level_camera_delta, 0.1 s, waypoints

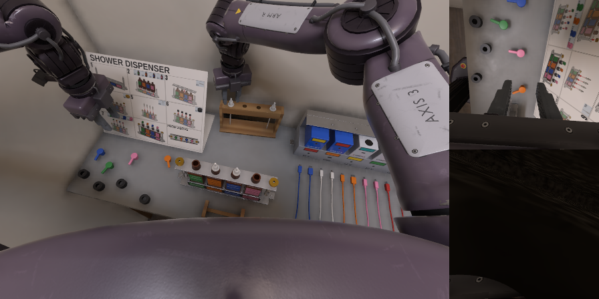R 24 517 483, 0 100 -1, 98 0 22, 34. L -325 453 342, 0 100 0, 21 0 98, 35. Base. Camera 679, 0 88 48, 100 0 0

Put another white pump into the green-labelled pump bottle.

R500512500501500500500 L499500500500500499500 B500500500
